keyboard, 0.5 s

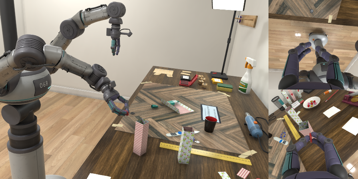R -10 327 676, 64 54 -55, -72 19 -66, 1, tips 0 -12 96, 8 1 97, -8 1 95. L -70 185 953, 0 100 0, -23 0 -97, 8, tips 0 10 96, 8 -9 97, -8 -9 97. Camera 1226, 3 34 94, 100 -7 0

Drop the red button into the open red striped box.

R> d35 r15 s3 k13 q5 j5 x1 L> x1
